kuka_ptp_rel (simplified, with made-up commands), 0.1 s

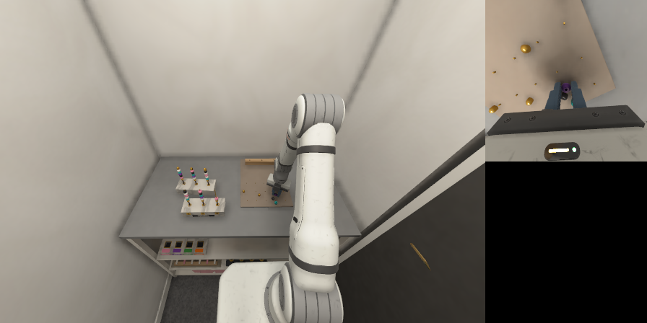R joints 6 40 118 0 22 21, 519 -49 883, 1 0 -100, -45 -90 0, 18. Torso joints 581. Base. Camera 6 148 1617, 72 -2 -69, -3 -100 0

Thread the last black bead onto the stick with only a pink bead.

PTP_REL {A1 0.72, A2 -0.03, A3 0.01, A4 0.10, A5 -0.04, A6 -4.65}
GRIP(16.5)
